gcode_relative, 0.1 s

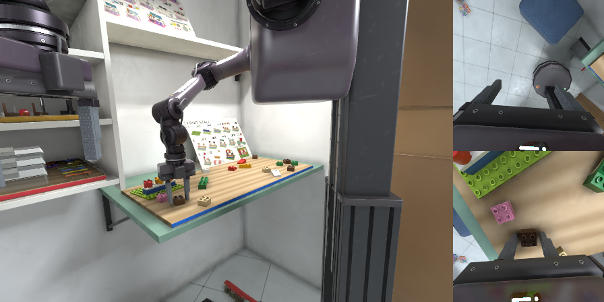R 392 -85 35, 0 0 -100, -78 -63 0, 45. L 348 352 259, 0 0 -100, 0 -100 0, 110. Base. Camera 100 560 308, 19 -97 -17, -98 -19 -4

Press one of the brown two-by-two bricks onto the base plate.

T1 G91 G1 X0.0 Y0.0 Z0.0 A0.0 B0.0 C0.0 S5.4
